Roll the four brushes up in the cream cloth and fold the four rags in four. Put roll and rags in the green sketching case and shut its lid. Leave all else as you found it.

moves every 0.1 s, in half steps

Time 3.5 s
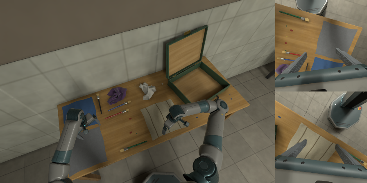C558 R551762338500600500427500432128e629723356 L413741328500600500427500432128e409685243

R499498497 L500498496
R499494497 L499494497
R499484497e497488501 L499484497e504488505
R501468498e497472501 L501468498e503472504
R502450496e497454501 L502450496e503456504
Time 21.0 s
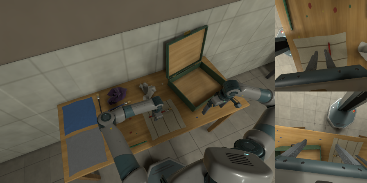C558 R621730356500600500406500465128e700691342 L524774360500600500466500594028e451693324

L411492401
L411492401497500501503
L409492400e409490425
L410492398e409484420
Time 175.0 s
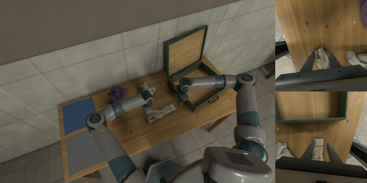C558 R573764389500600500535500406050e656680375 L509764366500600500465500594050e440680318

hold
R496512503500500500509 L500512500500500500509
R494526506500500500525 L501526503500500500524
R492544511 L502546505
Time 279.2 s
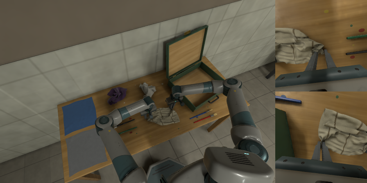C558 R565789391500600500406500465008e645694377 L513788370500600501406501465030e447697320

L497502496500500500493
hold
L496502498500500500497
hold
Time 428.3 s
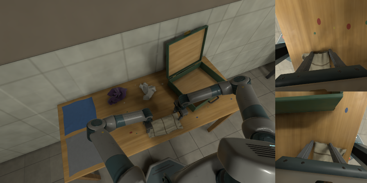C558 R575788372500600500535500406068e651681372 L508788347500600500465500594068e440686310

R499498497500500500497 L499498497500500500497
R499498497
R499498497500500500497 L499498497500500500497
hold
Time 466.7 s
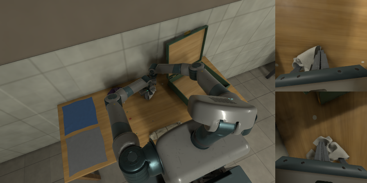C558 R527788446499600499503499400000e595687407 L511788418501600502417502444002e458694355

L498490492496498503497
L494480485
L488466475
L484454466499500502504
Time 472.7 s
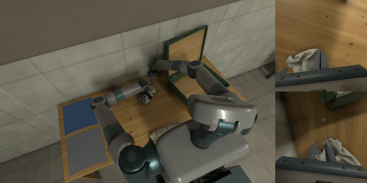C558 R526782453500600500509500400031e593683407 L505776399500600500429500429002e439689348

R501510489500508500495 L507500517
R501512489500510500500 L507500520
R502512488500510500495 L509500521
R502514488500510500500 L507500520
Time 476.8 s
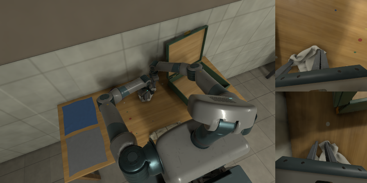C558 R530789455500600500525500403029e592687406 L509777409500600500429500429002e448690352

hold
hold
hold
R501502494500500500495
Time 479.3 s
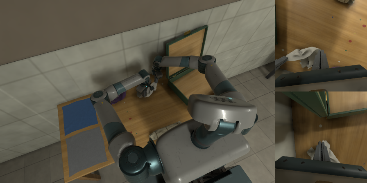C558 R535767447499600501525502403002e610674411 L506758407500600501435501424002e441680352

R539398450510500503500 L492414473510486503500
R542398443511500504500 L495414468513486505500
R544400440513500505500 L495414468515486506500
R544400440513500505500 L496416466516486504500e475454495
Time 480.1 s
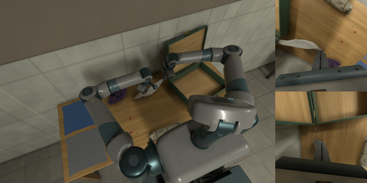C558 R550734430493598518525519405002e638655409 L505731397494598517448512415002e432666350

R540414431519500506500 L499428468522488505500
R538422430521500507500 L500432470524490506500
R537424429523500508500 L502436471524490506500
R536428431523500508500 L504438472524490506500
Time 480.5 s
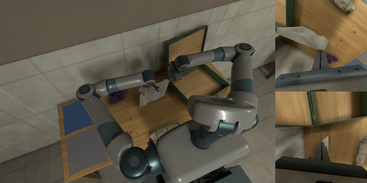C558 R556721419489595529524531408002e648649405 L505719393490595529453521414002e430660350

R531436439521500507500 L503446474522492505500
R525450450517500507500 L503456479519492503500
R514468467 L501472487
L499484493
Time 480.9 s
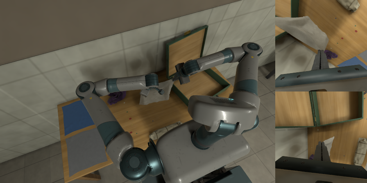C558 R561712410485591539522542412002e654646402 L506712389486591539456530415002e431656351

L497494496502500501500
R497498496501500498500
hold
hold
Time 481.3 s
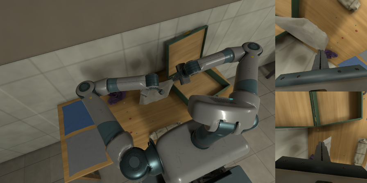C558 R561711410485591540522542412002e654646402 L505711389486591540456530415002e432656351

hold
hold
hold
hold
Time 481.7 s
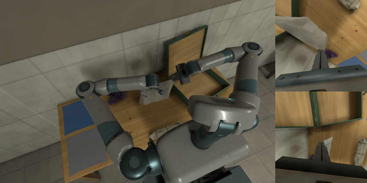C558 R561711410485591540522542412002e653646402 L505711389486591540456530415002e432656351

R499498497
hold
hold
hold
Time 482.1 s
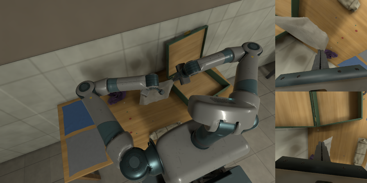C558 R561711410485591540522542412002e654646402 L505711389486591540456530415002e432656351

hold
hold
hold
hold
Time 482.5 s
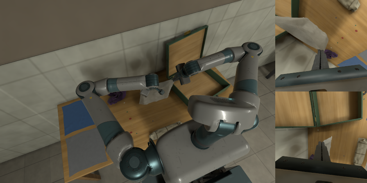C558 R561711410485591540522542412002e654646402 L505711389486591540456530415002e432656351

hold
hold
hold
hold
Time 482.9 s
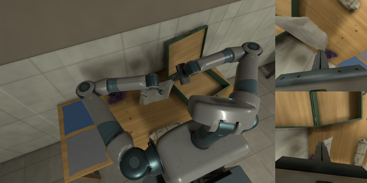C558 R561711410485591540522542412002e654646402 L505711389486591540456530415002e432656351

hold
hold
hold
hold
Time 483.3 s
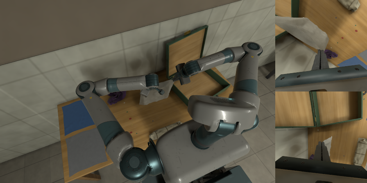C558 R561711410485591540522542412002e654646402 L505711389486591540456530415002e432656351

hold
hold
hold
hold
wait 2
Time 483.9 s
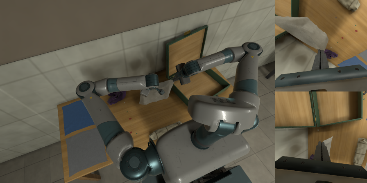C558 R561711410485591540522542412002e654646402 L505711389486591540456530415002e432656351

R504498484492500498500 L504500484492500498500e500492500
R510500469483498493500 L510500469483502493500e499496497
R515502451472498489500 L516502450472504489500e496502495
R520504438464496487500 L521504436464506487500e496512495
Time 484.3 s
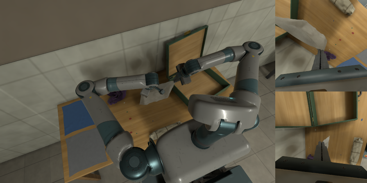C558 R563712406488594533524535409002e654644402 L507711386488594533456524414002e431655351

R522504430459496484500 L522504430458506486500e493514496
R524500427457494483500e495492502 L523502428456506485500e497514496
R525500425455494482500e491492504 L524500427454506484500
R525498425455496482500e490496506 L525500425456506485500
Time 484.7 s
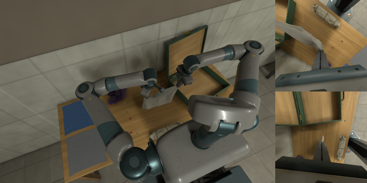C558 R567712395496599509529510405002e653643402 L511712374497600509454507411002e431657351

R525500425455496482500e487502507 L523502424456506485500
R525502425457496483500e487508507 L524502422456506485500
R526508419460496485500e493512505 L526508419460504485500
R530518412466498488500 L530518412466504488500
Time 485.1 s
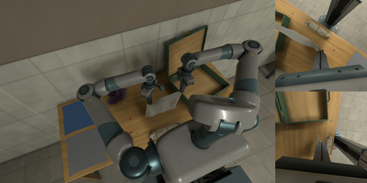C558 R572713383506599485530484406002e652643403 L515713362506599485451490413002e431662350

R532528408471498491500 L532526408472502489500
R530534412475500491500 L530534412475502491500
R520542443482500492500 L518544442482500492500
R505550478489500496500 L505552478
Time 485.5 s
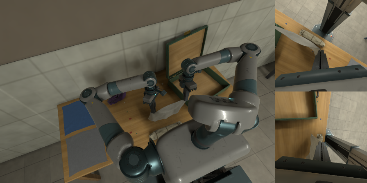C558 R577719370511595471530469410002e653648403 L520718349511595471449480416002e432670349

R492558514 L491558516495500497500
R483562539 L483562539
R479564555 L477564554
R476566564504500500500 L474566563504500502500
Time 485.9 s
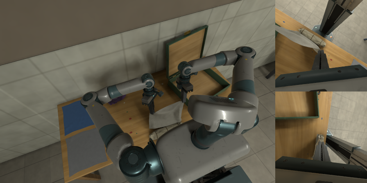C558 R575729374512594468530466411002e651655404 L519729353512594468449478417002e431676347

R473566570e468526512 L473566570
R471564573506500501500 L472566571505500503500
R469564577508500502500 L470564575508500502500
R471564578510500503500 L469564577510500503500
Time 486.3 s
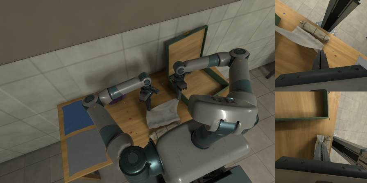C558 R570740387512595470530467410002e646659405 L514740366511594469449479416002e432680346

R469562581515500506500 L467562580516500504500
R469560586523500508500 L468560583521500507500
R468558587526500510500 L466558586526500510500
R467554585528500511500e479520505 L468556587528500511500
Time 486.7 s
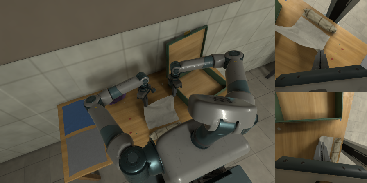C558 R565751401508597479531477408002e642664406 L509750380508597478450485415002e433683346

R469548577526500510500e479518505 L469550577526500510500
R474538563523500508500e482514504 L474540563523500508500
R484522541 L482524541
R491510520
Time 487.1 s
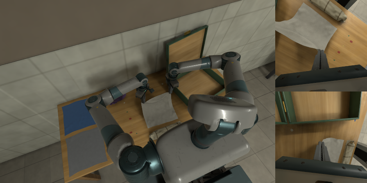C558 R561758412504599490531490406002e639666407 L504758391503599490450493413002e434684346

L497502505
R498498499502500501500
R499498497
hold
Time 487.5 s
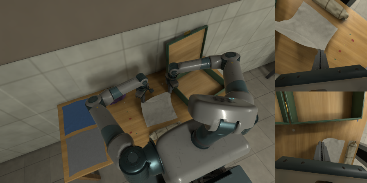C558 R561758413503600492532491405002e639666407 L504758392503600492450494413002e434684346

R501498489504500500500 L502498492504502500500
R504498480511498504500 L502500483511504504500
R507500463521494507500 L503502470521510507500
R511500447529492509500 L505502457528514511500
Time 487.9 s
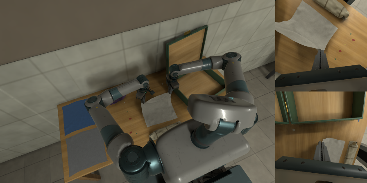C558 R561759411501600497533497406002e642667406 L505758390501600497448498414002e433685345

R513500434534492512500 L507502449533516514500
R515502431536492513500 L512504445535518515500
R515506431532492513500 L513508443533514514500e494514490
R514512428528494511500 L515514440528510511500
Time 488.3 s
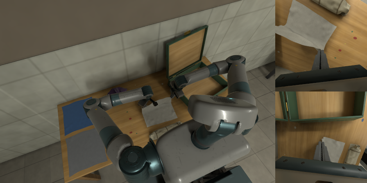C558 R564759400494598517537518409002e648670403 L506759382493598517440509420002e431687343

R515518426525498509500 L515518435525504509500
R516522425525500509500 L517522432523502508500
R515526426523500508500e501562482 L516526433523500508500
R515530431523500508500e497568480 L517532436523500508500
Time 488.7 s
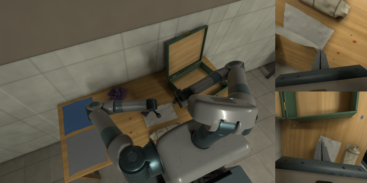C558 R567763388489595531536532413002e650680399 L509763371489595530438517423002e433693341

R514536437523500508500e495574477 L516538442523500508500
R514542441523500508500e497580469 L514542446522500510500
R512546445523500508500e497582464 L512546449522500510500
R511548447522500510500e494580460 L513548452523500508500
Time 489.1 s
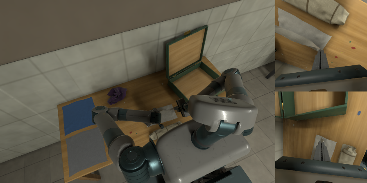C558 R569770379485589542534545418002e650692394 L511770363484589542437524426002e438703339

R510548453520500509500e494574460 L511548458521500507500
R508548461518500508500 L508546465519500506500
R505546471518500505500 L507544474516500504500
R504546477516500504500 L504542480515500506500e516554463
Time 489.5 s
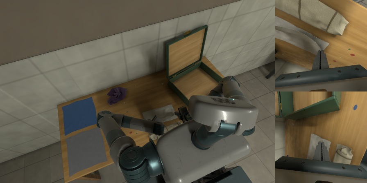C558 R571778372481583552532555423002e649704388 L513778357481583552436529429002e444713335

R502540483513500505500 L504540484513500505500e509554455
R501534485511498504500 L501534485511500504500e505550453
R502524488 L500524488e501534464
hold
